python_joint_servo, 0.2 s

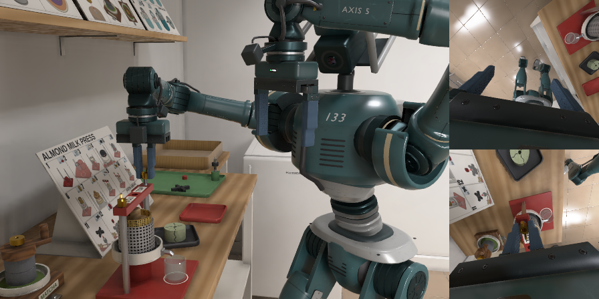R joints 104 34 -86 87 -79 102 5, 496 -156 231, 0 1 -100, -76 65 0, 16. L joints 150 39 -118 100 135 -97 53, 376 182 362, 0 0 -100, 0 -100 0, 110. Torso joints 412. Base. Camera 843 736 491, -52 -83 -21, -85 53 0
right.servo_j([1.816, 0.589, -1.509, 1.516, -1.370, 1.772, 0.089])
right.gripper.move(0.016)
left.servo_j([2.610, 0.679, -2.051, 1.753, 2.360, -1.690, 0.926])
left.gripper.move(0.110)
torso.move(0.412)
base.move(0.000, 0.000, 0.000)

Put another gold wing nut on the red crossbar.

right.servo_j([1.804, 0.594, -1.513, 1.526, -1.380, 1.758, 0.092])
right.gripper.move(0.011)
